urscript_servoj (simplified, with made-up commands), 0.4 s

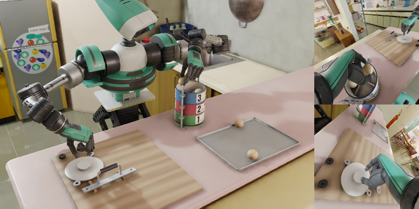R joints 71 69 -44 75 112 -97 -70, 495 -410 80, -1 1 -100, 21 98 1, 12, tips 15 27 125, 15 66 125, 6 43 74, -10 40 66, -22 39 60. L joints 102 72 -64 136 95 -66 59, 384 87 201, -8 -43 -90, -95 31 -7, 21, tips 15 -22 124, 15 -72 125, 6 -43 71, -10 -41 63, -21 -39 57. Torso joints 225. Base. Camera 1362 -645 701, -76 47 -45, 53 85 -1
right: servoj([1.2460, 1.2013, -0.7607, 1.3039, 1.9469, -1.6939, -1.2207])
right: rq_move(222)
right: set_thumb([0.015, 0.027, 0.125])
right: set_index([0.015, 0.066, 0.125])
right: set_middle([0.006, 0.043, 0.074])
right: set_ring([-0.010, 0.040, 0.066])
right: set_little([-0.022, 0.039, 0.060])
left: servoj([1.7857, 1.2518, -1.1113, 2.3719, 1.6666, -1.1444, 1.0306])
left: rq_move(200)
left: set_thumb([0.015, -0.022, 0.124])
left: set_index([0.015, -0.072, 0.125])
left: set_middle([0.006, -0.043, 0.071])
left: set_ring([-0.010, -0.041, 0.063])
left: set_little([-0.021, -0.039, 0.057])
set_torso([0.225])
set_base([0.000, 0.000, 0.0000])

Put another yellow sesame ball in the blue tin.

right: set_middle([0.006, 0.043, 0.075])
right: set_little([-0.021, 0.039, 0.060])
left: servoj([1.6995, 1.2970, -1.1579, 2.4385, 1.5566, -1.0628, 1.0522])
left: rq_move(209)
left: set_thumb([0.015, -0.024, 0.123])
left: set_index([0.015, -0.070, 0.125])
left: set_middle([0.006, -0.043, 0.072])
left: set_ring([-0.010, -0.041, 0.062])
left: set_little([-0.021, -0.039, 0.058])
